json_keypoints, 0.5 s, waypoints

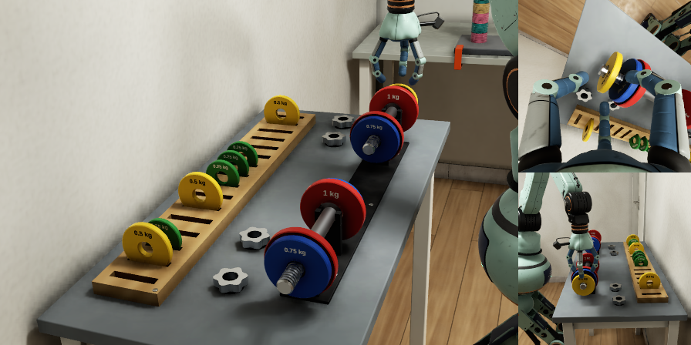R 287 -398 141, 0 0 -100, 2 100 0, 61, tips 0 -35 147, 35 23 146, -34 20 146. Base. Camera 0 1163 635, 35 -84 -42, -93 -36 -6
{"arm": {"points": [287.3, -398.1, 260.6, 286.4, -439.1, 140.7, 288.3, -357.9, 140.5], "thumb": [0.0, -34.8, 147.0], "index": [35.0, 22.6, 145.8], "middle": [-34.2, 19.6, 146.5]}, "base": [0.0, 0.0, 0.000]}

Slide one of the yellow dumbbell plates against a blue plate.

{"arm": {"points": [287.4, -434.9, 210.5, 285.8, -475.6, 90.7, 288.6, -395.1, 90.4], "thumb": [0.0, -39.0, 146.9], "index": [33.3, 20.0, 146.4], "middle": [-33.1, 19.2, 146.5]}, "base": [0.6, -0.2, 0.000]}
